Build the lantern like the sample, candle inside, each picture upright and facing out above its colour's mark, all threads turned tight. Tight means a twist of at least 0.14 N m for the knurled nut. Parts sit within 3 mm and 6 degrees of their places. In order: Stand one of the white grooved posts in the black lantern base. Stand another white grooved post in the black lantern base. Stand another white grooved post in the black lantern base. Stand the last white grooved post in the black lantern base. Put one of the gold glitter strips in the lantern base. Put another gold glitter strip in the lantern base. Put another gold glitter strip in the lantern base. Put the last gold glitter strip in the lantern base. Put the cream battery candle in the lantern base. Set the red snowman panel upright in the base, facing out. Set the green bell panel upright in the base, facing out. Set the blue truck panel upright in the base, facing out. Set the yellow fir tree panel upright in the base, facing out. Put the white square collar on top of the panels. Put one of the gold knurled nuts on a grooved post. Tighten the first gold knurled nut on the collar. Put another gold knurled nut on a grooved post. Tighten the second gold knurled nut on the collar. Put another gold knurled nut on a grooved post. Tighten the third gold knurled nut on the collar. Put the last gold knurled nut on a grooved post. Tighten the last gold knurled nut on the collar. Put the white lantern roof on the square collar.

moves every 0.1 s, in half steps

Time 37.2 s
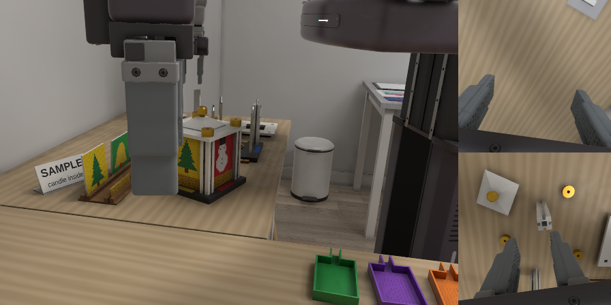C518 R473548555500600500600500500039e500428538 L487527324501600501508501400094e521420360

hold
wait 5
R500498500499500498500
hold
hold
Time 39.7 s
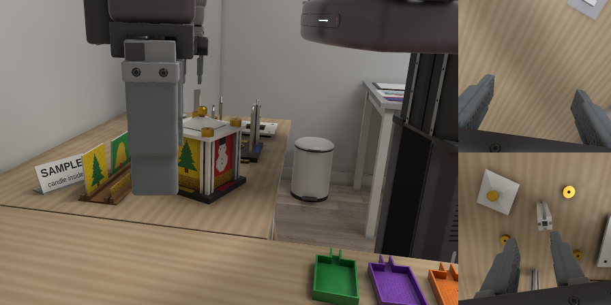C518 R473548555500600500600500501039e500428538 L487527324501600501508501400094e521420360

hold
hold
R503498500
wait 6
R501498502499502498500
hold
hold
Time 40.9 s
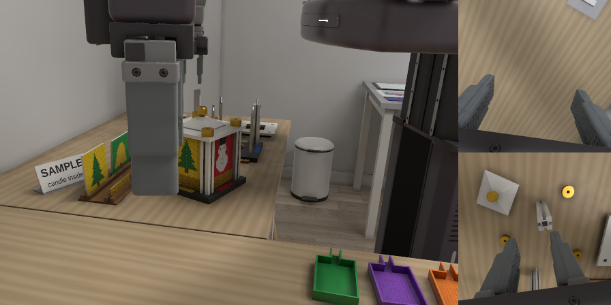C518 R473548555500600500600500500039e500428539 L487527324501600501508501400094e521420360

hold
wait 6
R503500500500498503500
hold
hold
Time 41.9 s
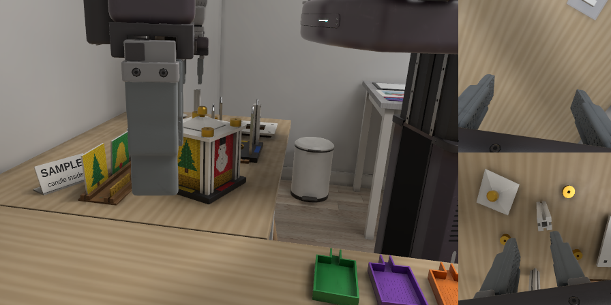C518 R473548555499600500600501501039e500428539 L487527324501600501508501400094e521420360

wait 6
R500498500
hold
hold
R503498500
R503498500500502500500
R503498500502506499500
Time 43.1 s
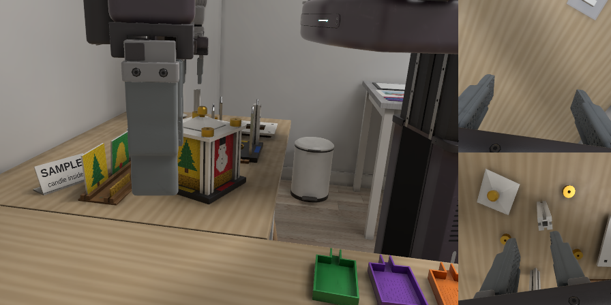C518 R473548555499600500600501500039e500428539 L487527324501600501508501400094e521420360

R501498502502508499500
hold
hold
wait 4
R502500499498500501500
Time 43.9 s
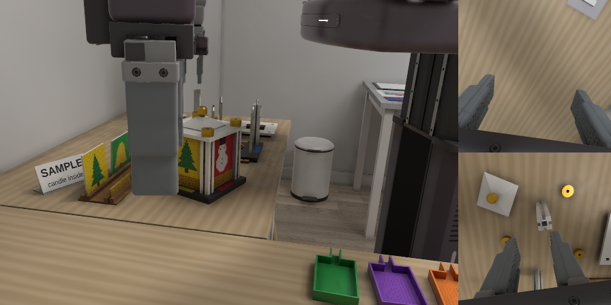C518 R473548555500600500600500497039e500428538 L487527324501600501508501400094e521420360

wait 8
R501498502
hold
hold
hold
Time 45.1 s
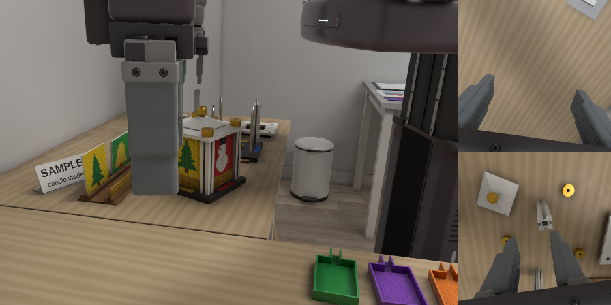C518 R472548555500600500600500497039e500428539 L487527324501600501508501400094e521420360

R514506512499502498500
R525516521499504498500
R523530522500504500500
R517540517500502500500
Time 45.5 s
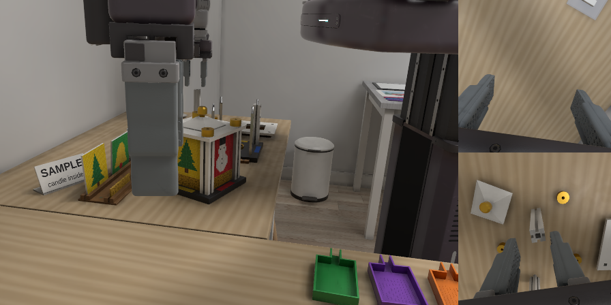C518 R476551558500600499600500495039e501431542 L487527324501600501508501400094e521420360

R510536510500502500500
R504524502
R502510499
hold
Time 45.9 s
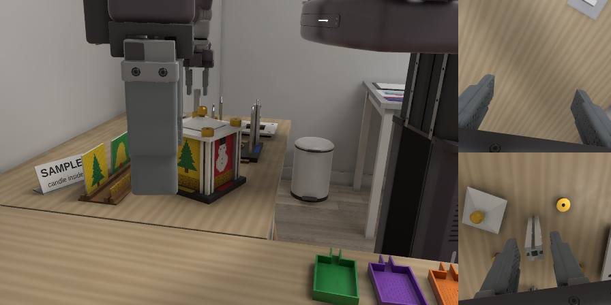C518 R477557559500600499600500494039e500436544 L487527324501600501508501400094e521420360

hold
R503498500500500500462
hold
hold
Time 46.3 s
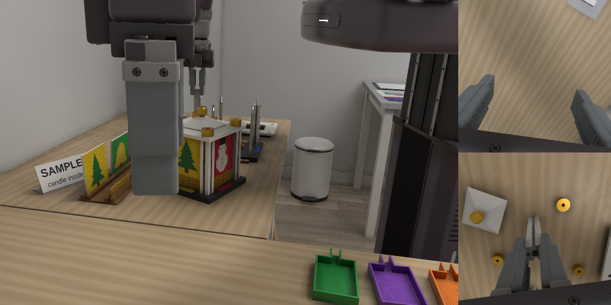C518 R477557559500600499600500494017e500435544 L487527324501600501508501400094e521420360

hold
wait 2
R503476497
R505450491
R512430467500502500500
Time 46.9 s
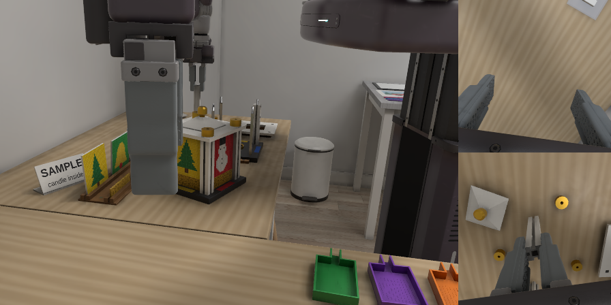C518 R477552559500600499600500494018e501431542 L487527324501600501508501400094e521420360

R521422442500504500500
R526420430499506498500
R527422425499506498500
R527426422499506498500
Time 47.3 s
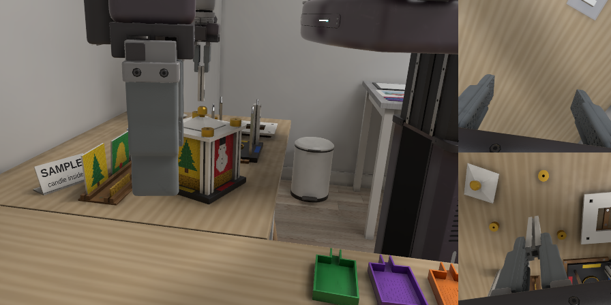C518 R481536545500600500600500490018e507415531 L487527324501600501508501400094e521420360

R529430418497506500500
R531440414497506500500
R534452408499506498500
R535466403497506497500
